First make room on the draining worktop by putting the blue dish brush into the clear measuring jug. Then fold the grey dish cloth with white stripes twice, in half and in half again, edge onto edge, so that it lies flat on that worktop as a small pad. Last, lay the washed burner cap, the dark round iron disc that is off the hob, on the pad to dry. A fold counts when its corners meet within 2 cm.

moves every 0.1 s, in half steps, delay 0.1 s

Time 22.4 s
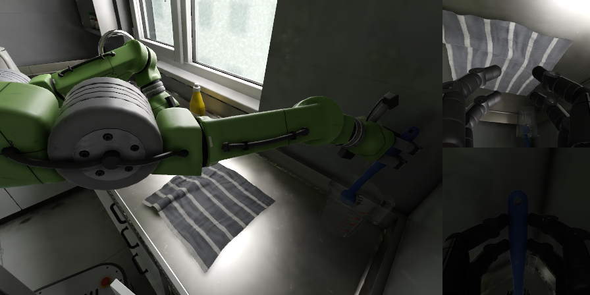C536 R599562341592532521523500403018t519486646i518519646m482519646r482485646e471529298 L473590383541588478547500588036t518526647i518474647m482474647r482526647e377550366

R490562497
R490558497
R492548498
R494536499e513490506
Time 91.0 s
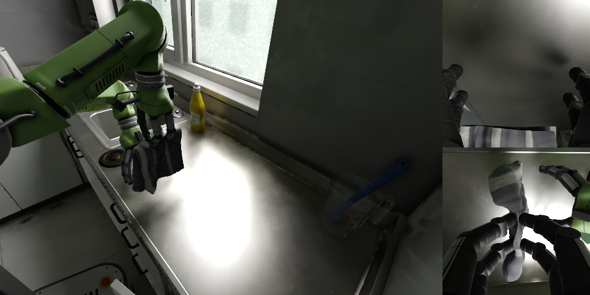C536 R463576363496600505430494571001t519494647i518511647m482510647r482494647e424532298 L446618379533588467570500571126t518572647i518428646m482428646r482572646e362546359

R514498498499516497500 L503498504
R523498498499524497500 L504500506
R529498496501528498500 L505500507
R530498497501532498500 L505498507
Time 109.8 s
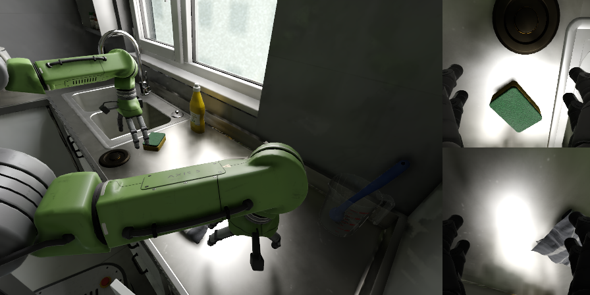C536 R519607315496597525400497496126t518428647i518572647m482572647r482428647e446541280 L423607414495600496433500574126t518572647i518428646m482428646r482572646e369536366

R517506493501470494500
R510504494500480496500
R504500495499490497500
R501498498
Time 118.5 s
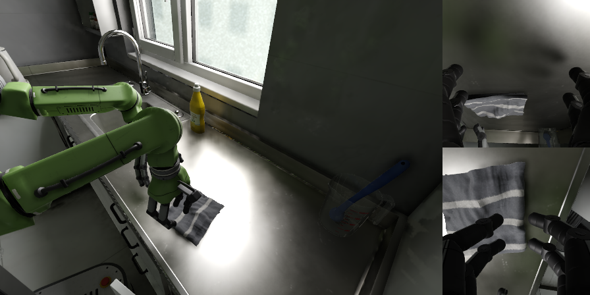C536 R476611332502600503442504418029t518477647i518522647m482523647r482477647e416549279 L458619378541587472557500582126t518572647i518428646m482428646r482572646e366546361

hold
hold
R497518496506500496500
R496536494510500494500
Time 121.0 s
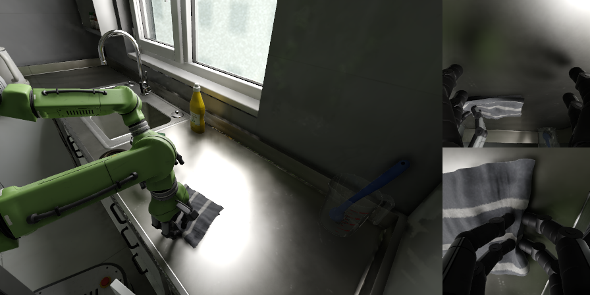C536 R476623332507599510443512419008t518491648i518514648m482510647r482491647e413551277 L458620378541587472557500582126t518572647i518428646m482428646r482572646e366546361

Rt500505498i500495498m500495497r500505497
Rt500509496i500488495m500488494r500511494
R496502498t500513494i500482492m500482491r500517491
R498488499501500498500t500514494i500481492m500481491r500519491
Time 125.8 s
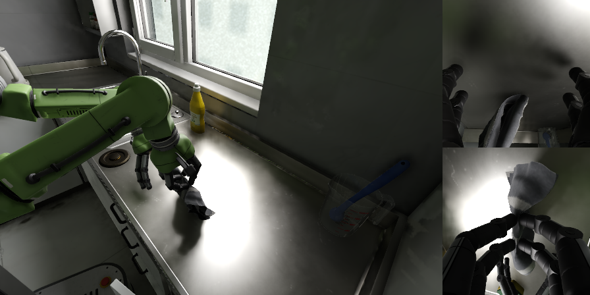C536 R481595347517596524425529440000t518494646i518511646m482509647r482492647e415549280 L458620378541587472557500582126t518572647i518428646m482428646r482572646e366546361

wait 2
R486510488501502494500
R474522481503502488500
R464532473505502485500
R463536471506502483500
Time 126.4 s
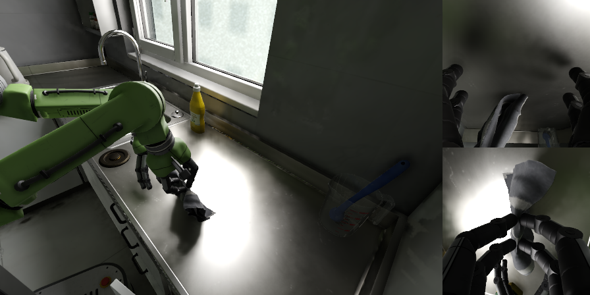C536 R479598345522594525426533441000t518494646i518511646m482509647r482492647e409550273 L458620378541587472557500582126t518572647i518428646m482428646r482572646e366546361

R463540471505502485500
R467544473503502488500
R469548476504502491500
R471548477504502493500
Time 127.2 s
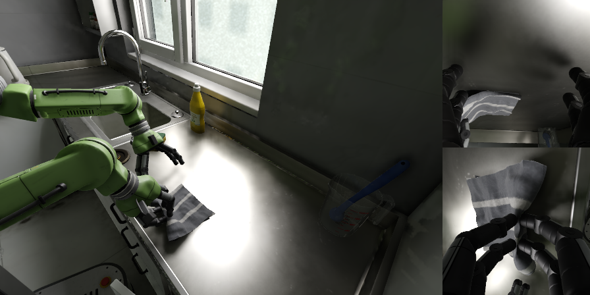C536 R467616335535589529431545444000t518494646i518511646m482509647r482492647e396552259 L458620378541587472557500582126t518572647i518428646m482428646r482572646e366546361

R488516492
hold
hold
hold
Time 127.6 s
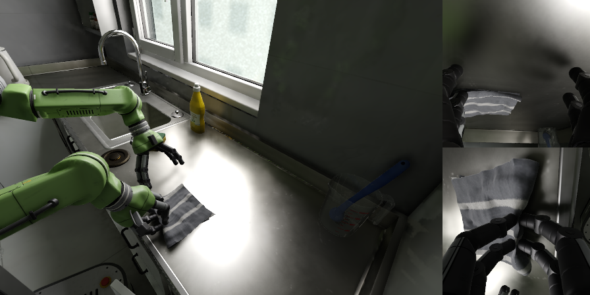C536 R465620334535589530431546445000t518494646i518511646m482509647r482492647e394552256 L458620378541587472557500582126t518572647i518428646m482428646r482572646e366546361

hold
hold
hold
R500498500
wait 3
Rt500507496i500487495m500484493r500515493
Rt500496499i500498498m500497497r500502497
Rt500484500i500511500m500512499r500487499
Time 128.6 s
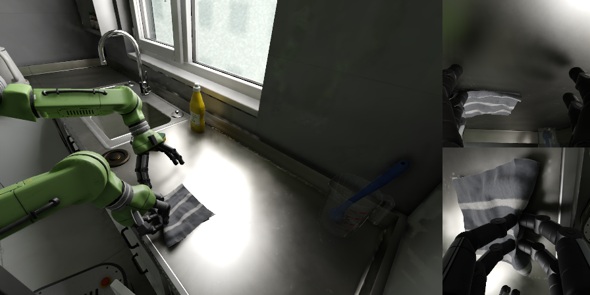C536 R465620334535589530431546445001t518494646i518510646m482509647r482492647e394552257 L458620378541587472557500582126t518572647i518428646m482428646r482572646e366546361

Rt500481501i500516501m500517500r500482500
Ri500515502m500517501r500483501
Rm500509501r500491501
Rm500503500r500497500
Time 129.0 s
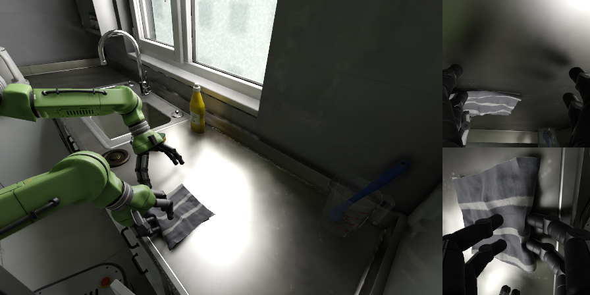C536 R465620334535589530431546445032t518476646i518523646m482523647r482477646e394552257 L458620378541587472557500582126t518572647i518428646m482428646r482572646e366546361

Ri500501500
hold
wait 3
R498482499496500503500t500494500i500506500m500506500r500494500
R500464500493502505500t500489500i500511500m500511500r500489500
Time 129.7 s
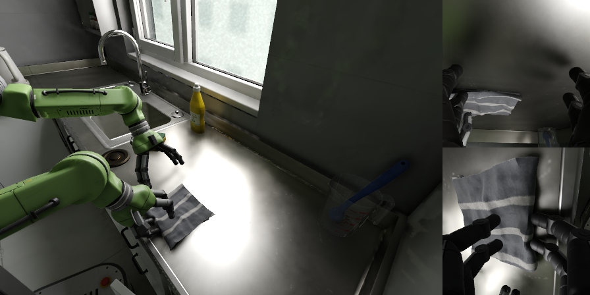C536 R465620334535589529430546445037t518474647i518526647m482526647r482474647e394552257 L458620378541587472557500582126t518572647i518428646m482428646r482572646e366546361

R503456499489502508500t500485500i500516500m500516500r500484500
R508460497488502512500t500483500i500517500m500517500r500483500
R516468495488502512500t500483500i500518500m500518500r500482500
R523482494488502512500t500486500i500515500m500515500r500485500
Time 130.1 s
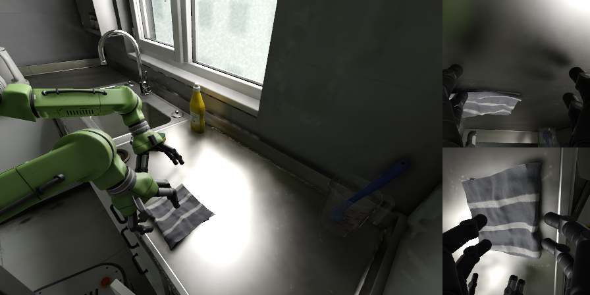C536 R466612333529593523427537442074t518455647i518544647m482544647r482456647e397551260 L458620378541587472557500582126t518572647i518428646m482428646r482572646e366546361

R531494491487502514500
R534498490487502514500
R534500490487504514500
R535500488488504512500
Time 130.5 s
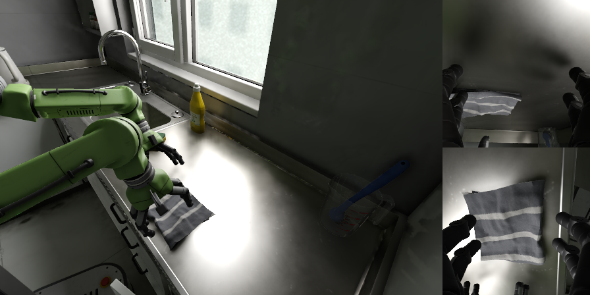C536 R472611331521597514423525441096t518444647i518556647m482556647r482444647e403551268 L458620378541587472557500582126t518572647i518428646m482428646r482572646e366546361

R535500488486502511500
R534502490486502511500
R534504490488502512500
R532506489488502510500
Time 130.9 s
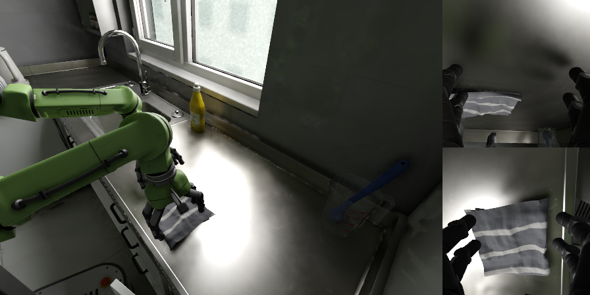C536 R480611329512599504420512441096t518444647i518556647m482556647r482444647e412550276 L458620378541587472557500582126t518572647i518428646m482428646r482572646e366546361

R532508489489502508500
R529512490491502509500
R527512491492502507500
R521510493493502505500
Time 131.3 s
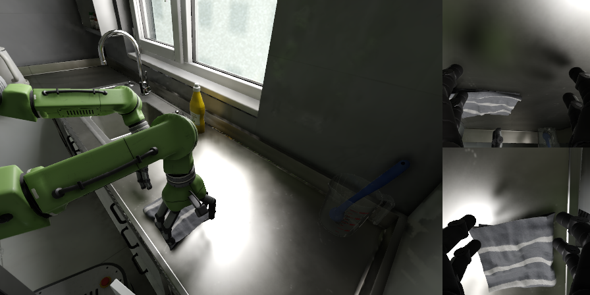C536 R486614327505600497419502441096t518444647i518556647m482556647r482444647e420549282 L458620378541587472557500582126t518572647i518428646m482428646r482572646e366546361

R512506495
hold
R498498499500500500500
hold
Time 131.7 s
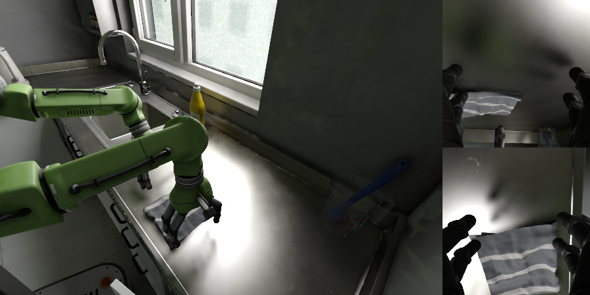C536 R489615326503600494419499442096t518444647i518556647m482556647r482444647e424548284 L458620378541587472557500582126t518572647i518428646m482428646r482572646e366546361

hold
hold
R501514498500502500500
R501526498
R501532498500504500500
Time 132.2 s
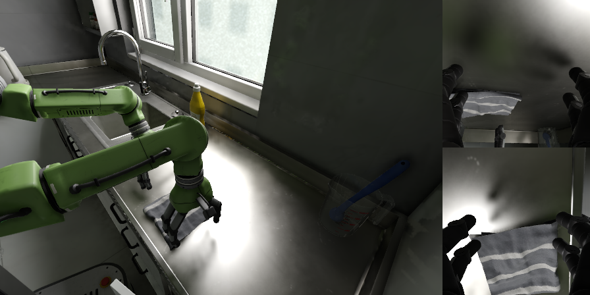C536 R489617326503600494418499442096t518444647i518556647m482556647r482444647e425548284 L458620378541587472557500582126t518572647i518428646m482428646r482572646e366546361

R501528498
R500524500500502500500
R498518499
R498510499
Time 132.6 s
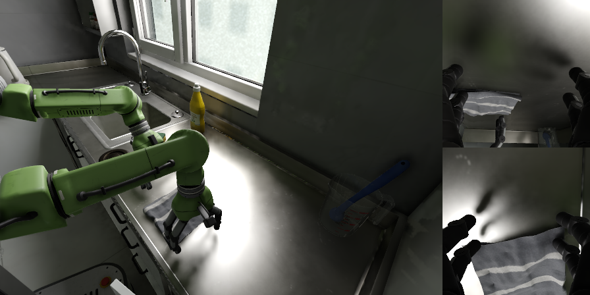C536 R489622326502600494417499444096t518444647i518556647m482556647r482444647e426548285 L458620378541587472557500582126t518572647i518428646m482428646r482572646e366546361

hold
hold
Rm500499500
Rt500497500i500503500m500502500r500497500
R498502499t500492500i500508500m500508500r500492500
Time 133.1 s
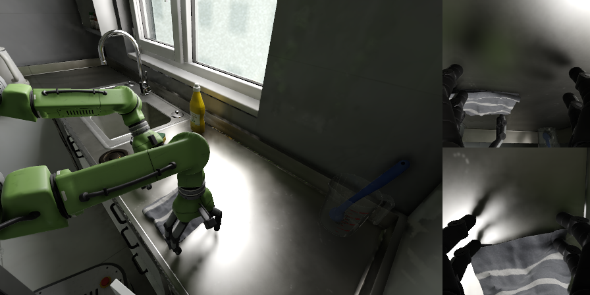C536 R489623326502600494417498444097t518444647i518556647m482557646r482444647e426548285 L458620378541587472557500582126t518572647i518428646m482428646r482572646e366546361

R500502500t500491500i500509500m500511500r500491500
R502502501m500510500
R502500501
R504500502r500498500
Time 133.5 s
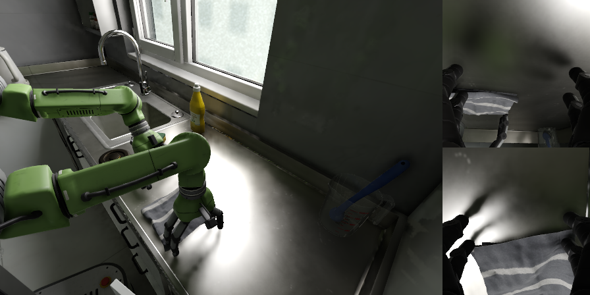C536 R490623326502600494417498444115t518434647i518565647m482569646r482435647e427548285 L458620378541587472557500582126t518572647i518428646m482428646r482572646e366546361

R504500502
R505500503m500499500
R504500502m500497500
R502500501m500496501r500501500
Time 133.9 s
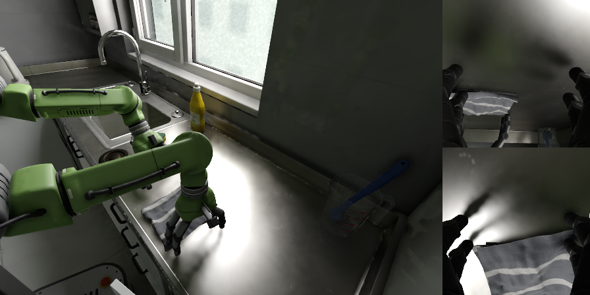C536 R491623327502600494417498444116t518434647i518565647m482571646r482433647e428548286 L458620378541587472557500582126t518572647i518428646m482428646r482572646e366546361

Rm500495501
Rm500495501
Rm500495501
Rm500495501
hold
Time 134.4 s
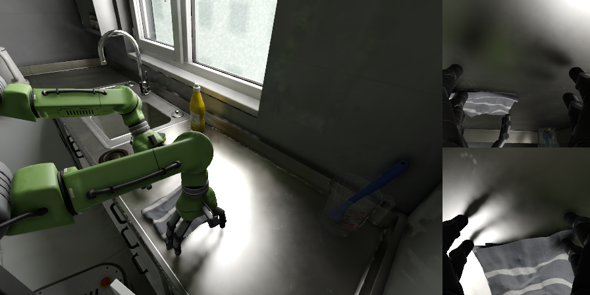C536 R491623327502600494417498444116t518434647i518565647m482567646r482434647e428548286 L458620378541587472557500582126t518572647i518428646m482428646r482572646e366546361

R499496497t501502500i500498500m500495501r500502500
R499482497t501504500i500496500m500494501r500504500
R498466499t500504500r500504500
R493454505t500503500i500496500m500496500r500504500
R482452514502498501500t500502500r500503500
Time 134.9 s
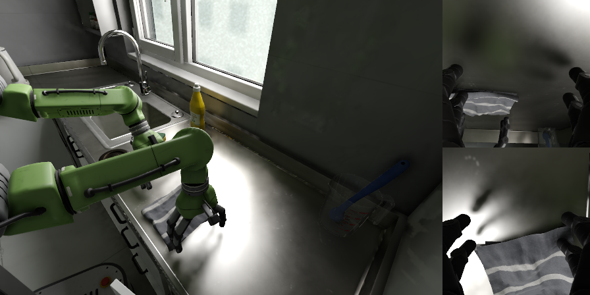C536 R491620327503600494417499444108t519438647i518562647m482561647r482438647e427548286 L458620378541587472557500582126t518572647i518428646m482428646r482572646e366546361

R467466526504496502500t500502500
R456482536505494503500t500507501i500487501m500487501r500513501
R446492542505492503500t500500499i500499500m500500499r500501500
R446498542505492503500t500506501i500490501m500490501r500510501
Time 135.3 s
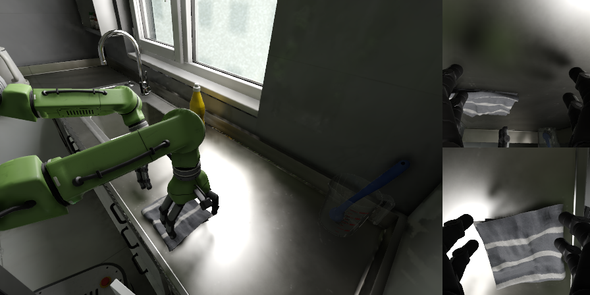C536 R484613333502600497419500441095t519443647i518554648m482553647r482446647e423548285 L458620378541587472557500582126t518572647i518428646m482428646r482572646e366546361

R452510539505494503500t500498499i500506499m500506499r500494499
R460522532505496503500i500505499r500495499
R475532519
R489536508
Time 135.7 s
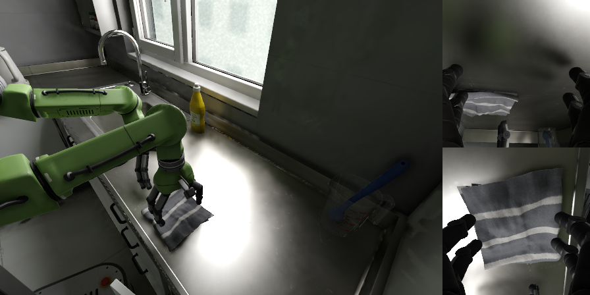C536 R475616341500600500422500438099t519442647i518557647m482557647r482443647e421549286 L458620378541587472557500582126t518572647i518428646m482428646r482572646e366546361

R497536501t500499500
R499530497
R499516497503500499500
R500504500
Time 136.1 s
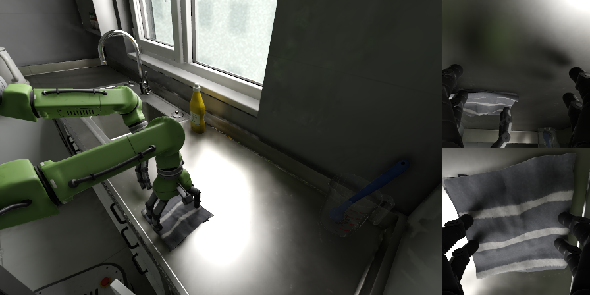C536 R474623341500600500422500438102t519441646i518559647m482559646r482441647e421550286 L458620378541587472557500582126t518572647i518428646m482428646r482572646e366546361

R509500509
R524500519
R534500526
R535500528
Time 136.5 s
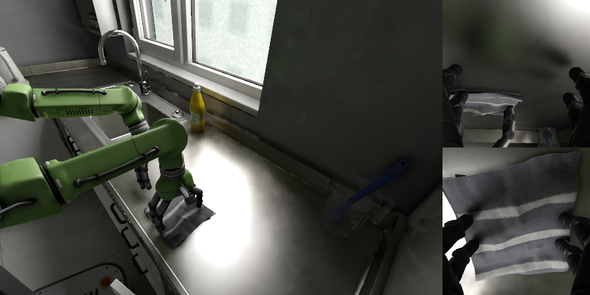C536 R477623344500600501422501438103t519441646i518559647m482559646r482441647e425548290 L458620378541587472557500582126t518572647i518428646m482428646r482572646e366546361

R535500528r500499500
R533500527
R534500526m500500501
R534500526
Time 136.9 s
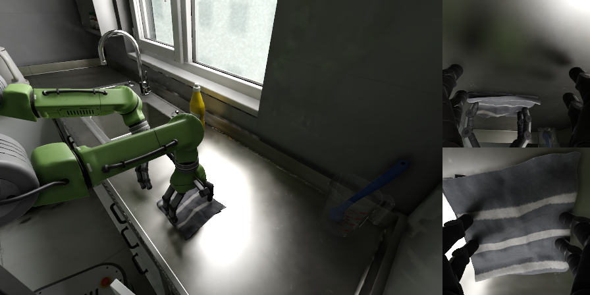C536 R484623350500600501422501438103t519441646i518559647m482559646r482441647e430546295 L458620378541587472557500582126t518572647i518428646m482428646r482572646e366546361

R532500525
R527500522
R515500514m500498500
Ri500499500
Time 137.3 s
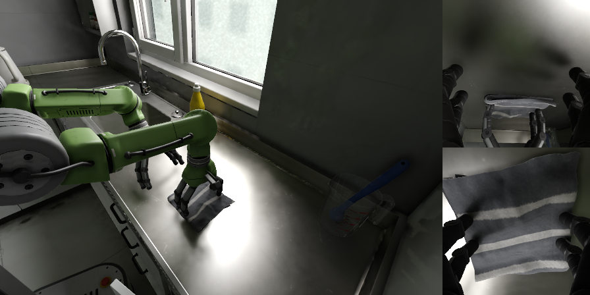C536 R491623355500600501422501438103t519441646i518559647m482560647r482441647e438540302 L458620378541587472557500582126t518572647i518428646m482428646r482572646e366546361

Rm500498500
hold
R499498497t500503500i500497500m500497500r500503500
R498488499t500509500i500491500m500492500r500509500
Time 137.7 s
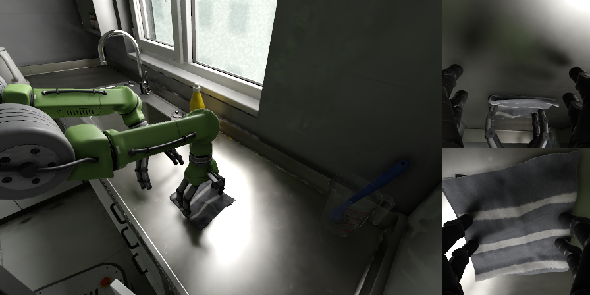C536 R491623356500600501422501438102t519441646i518559646m482559647r482441647e438541302 L458620378541587472557500582126t518572647i518428646m482428646r482572646e366546361

R500478500t500512500i500488500m500488500r500512500
R498470499i500488500m500488500r500512500
R497468496t500506500i500488500m500488500r500512500
R497466496t500504500i500488500m500488500r500512500
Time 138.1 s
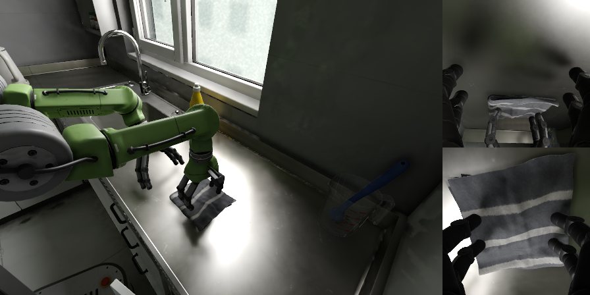C536 R492620356500600501422501438080t519452646i518548646m482548647r482452647e437541302 L458620378541587472557500582126t518572647i518428646m482428646r482572646e366546361

R494470495t500505500i500488500m500488500r500512500
R490474493t500507500i500488500m500488500r500512500
R486480488t500509500i500488500m500488500r500512500
R484486488t500512500i500490500m500489500r500511500
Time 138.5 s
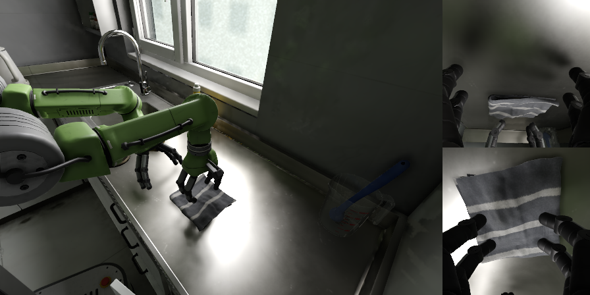C536 R491613355501600501422501438059t519458646i518533647m482534647r482466647e436541300 L458620378541587472557500582126t518572647i518428646m482428646r482572646e366546361

R485490486501500498500t500512500i500495500m500495500r500505500
R483494485t500512500i500496500m500496500r500504500
R481496484t500506499i500489497m500488497r500511497
R482498487t500518493i500469487m500469487r500531487
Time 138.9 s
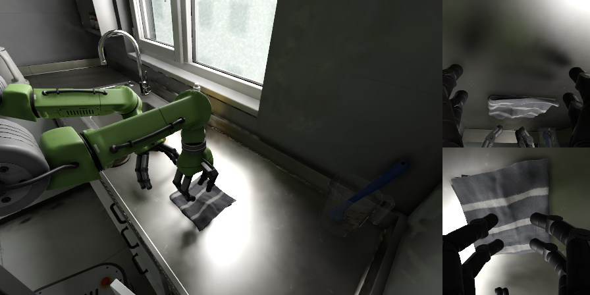C536 R488611352502600502422502438036t519473646i518524647m482525647r482475647e432543297 L458620378541587472557500582126t518572647i518428646m482428646r482572646e366546361

R485500486t500501500i500499500m500499500r500501500
R483500485501500498500t500497502i500511504m500511504r500489504
R483500485
R482500487m500508502
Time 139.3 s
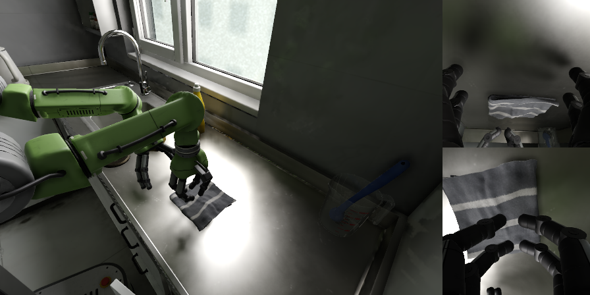C536 R484611350502600502422503438020t519479645i518515644m482515645r482485645e429545293 L458620378541587472557500582126t518572647i518428646m482428646r482572646e366546361

R484498488
R483498485
R483500485503498499500
R484500488
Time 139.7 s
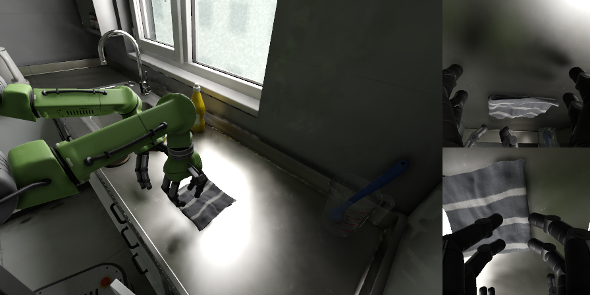C536 R481611347502600502422503438030t519477646i518523647m482523647r482477647e425546290 L458620378541587472557500582126t518572647i518428646m482428646r482572646e366546361

R486500488501500498500
hold
hold
R498498499
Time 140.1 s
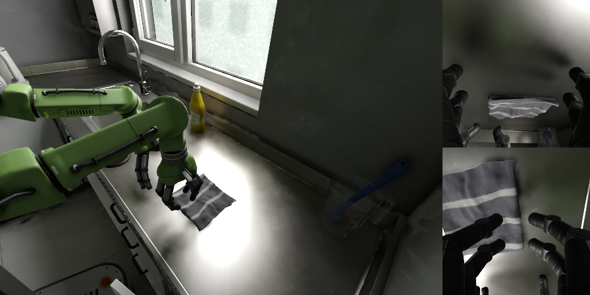C536 R478611345503600503422505437030t519477646i518523647m482523647r482477647e422547287 L458620378541587472557500582126t518572647i518428646m482428646r482572646e366546361

hold
R499502497
R502516496504496497500
R506532496505492494500
